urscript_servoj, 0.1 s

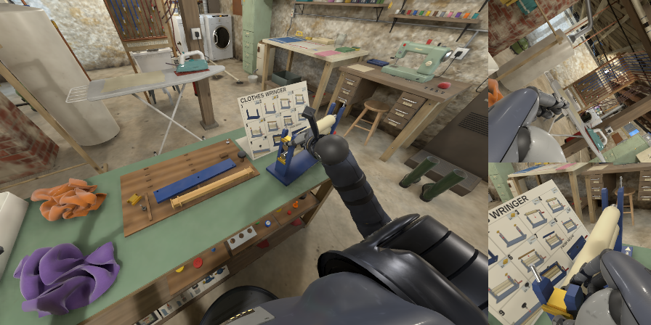R joints -1 39 18 139 15 -89 95, 479 -398 206, 70 24 -67, 34 -94 2, 18, tips 15 24 124, 15 68 125, 6 45 63, -10 43 56, -22 41 51. L joints -22 14 42 139 81 -37 56, 414 340 290, 67 -72 17, -73 -68 -3, 96, tips 15 12 123, 21 -106 124, 4 -106 125, -13 -107 122, -28 -104 102. Torso joints 649. Base. Head -26 46. Camera 123 -35 582, 63 -30 -72, -43 -90 0
servoj([-0.0229, 0.6802, 0.3067, 2.4201, 0.2639, -1.5568, 1.6585]) # right
rq_move(207) # right
set_thumb([0.015, 0.024, 0.124]) # right
set_index([0.015, 0.068, 0.125]) # right
set_middle([0.006, 0.045, 0.063]) # right
set_ring([-0.010, 0.043, 0.056]) # right
set_little([-0.022, 0.041, 0.051]) # right
servoj([-0.3811, 0.2426, 0.7354, 2.4176, 1.4096, -0.6480, 0.9774]) # left
rq_move(0) # left
set_thumb([0.015, 0.012, 0.123]) # left
set_index([0.021, -0.106, 0.124]) # left
set_middle([0.004, -0.106, 0.125]) # left
set_ring([-0.013, -0.107, 0.122]) # left
set_little([-0.028, -0.104, 0.102]) # left
set_torso([0.649])
set_base([0.000, 0.000, 0.0000])
set_head([-0.4496, 0.7983])

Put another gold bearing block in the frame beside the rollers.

servoj([-0.0212, 0.6820, 0.3098, 2.4195, 0.2693, -1.5589, 1.6568]) # right
rq_move(194) # right
set_thumb([0.015, 0.020, 0.124]) # right
set_index([0.015, 0.074, 0.125]) # right
set_middle([0.006, 0.045, 0.064]) # right
set_ring([-0.010, 0.042, 0.057]) # right
set_little([-0.021, 0.041, 0.052]) # right
servoj([-0.3805, 0.2426, 0.7345, 2.4177, 1.4079, -0.6481, 0.9784]) # left
set_base([0.000, 0.000, -0.0003])
